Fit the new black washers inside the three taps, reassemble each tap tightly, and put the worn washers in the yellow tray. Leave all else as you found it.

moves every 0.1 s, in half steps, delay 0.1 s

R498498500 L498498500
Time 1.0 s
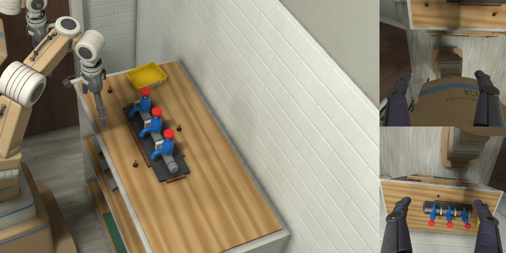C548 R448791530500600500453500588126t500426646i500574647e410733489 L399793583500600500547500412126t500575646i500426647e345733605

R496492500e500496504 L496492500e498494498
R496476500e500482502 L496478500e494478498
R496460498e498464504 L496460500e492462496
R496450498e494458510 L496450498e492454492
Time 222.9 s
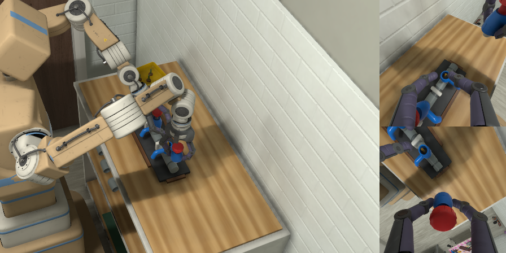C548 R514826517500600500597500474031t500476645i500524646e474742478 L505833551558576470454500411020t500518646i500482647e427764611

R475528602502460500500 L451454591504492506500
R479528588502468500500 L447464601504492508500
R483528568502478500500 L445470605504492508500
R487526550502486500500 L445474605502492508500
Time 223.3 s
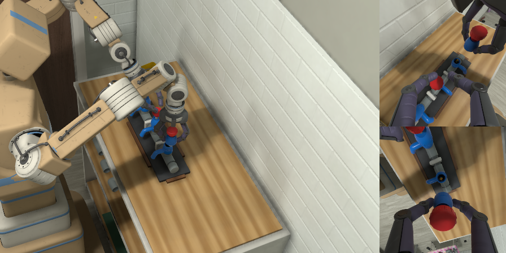C548 R510832539500600500600500502031t500476645i500524646e471746496 L496824570557578475459500409020t500518646i500482647e418756626

R490522532 L447480597502494508500
R494518516502498498500 L451486589502496506500
R498510504 L461496570502496504500
L467504556
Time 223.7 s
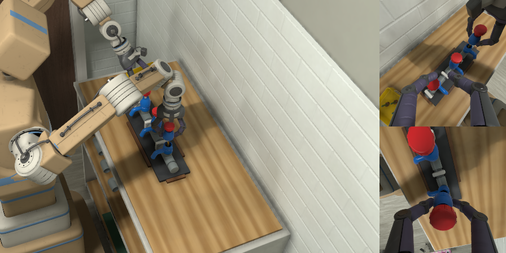C548 R508837547499600500600501508031t500476645i500524646e470750502 L486820588555581478463500407020t500518646i500482647e406753641

L478510536
L488512520502500502500
L494508506
L498502500
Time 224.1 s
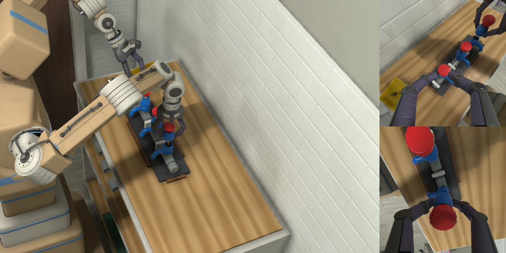C548 R508838547500600501600500509031t500476645i500524646e471751502 L480822600554582479464500407020t500518646i500482647e400755647

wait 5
L498498498
hold
R498498496
R498498494 L498498496
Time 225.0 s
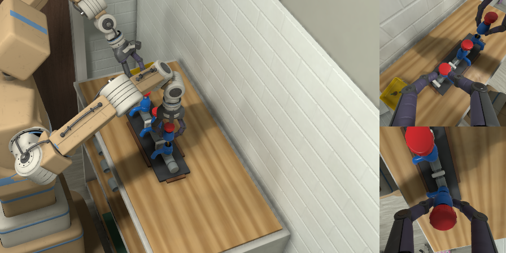C548 R508838547500600501600500509031t500476645i500524646e471751502 L480823600553582480464500407020t500518646i500482647e400755647

hold
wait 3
R500500496
R502502494
R500506496
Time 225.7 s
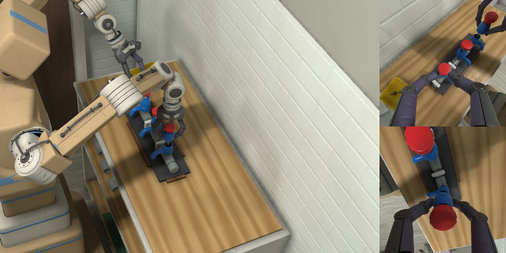C548 R508838547500600501600500509031t500476645i500524646e471750502 L480823600553582480464500407020t500518646i500482647e400755647

R498508498
R498508498
R498508496
R498510496
